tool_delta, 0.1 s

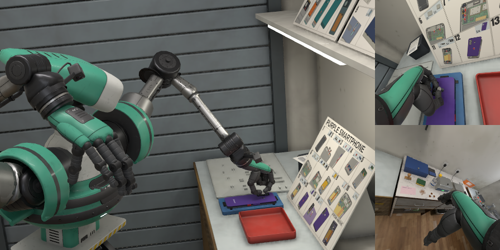R -179 350 948, 0 100 0, 90 0 -45, 96, tips 15 -12 123, 21 106 124, 4 106 125, -13 107 122, -28 104 102. L 178 767 1824, 0 100 -1, -82 -1 -58, 1, tips 18 -34 106, 19 -56 108, 7 -45 64, -10 -42 58, -22 -41 52. Base. Camera 1650, -2 27 96, 100 9 0

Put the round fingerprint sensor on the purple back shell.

R500500500 L501500501500501501499t500496498i501503498m500500501r500500500l500500500 B500500500
